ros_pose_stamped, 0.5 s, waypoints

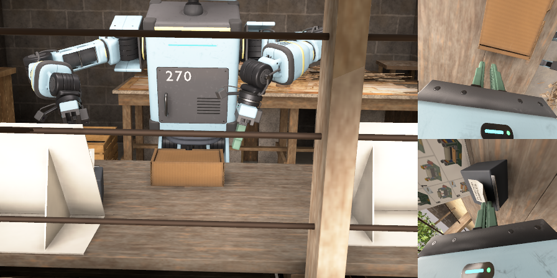R 633 -288 121, 60 31 -74, -75 -13 -65, 0. L 549 142 119, 3 -24 -97, -100 -2 -3, 13. Base. Camera 1903 63 491, -97 0 -26, 0 100 1
right_pose: {position: {x: 0.6335, y: -0.2879, z: 0.1214}, orientation: {x: -0.737, y: 0.573, z: -0.151, w: 0.326}}
right_gripper: {position: 0.0001}
left_pose: {position: {x: 0.5495, y: 0.1422, z: 0.1195}, orientation: {x: 0.706, y: -0.698, z: 0.096, w: 0.075}}
left_gripper: {position: 0.0132}
base: {forward: 0.0000, left: 0.0000, turn_left: 0.000}

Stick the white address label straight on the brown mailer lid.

right_pose: {position: {x: 0.6333, y: -0.2479, z: 0.1914}, orientation: {x: -0.733, y: 0.575, z: -0.156, w: 0.328}}
right_gripper: {position: 0.0000}
base: {forward: 0.0000, left: -0.0001, turn_left: 0.000}
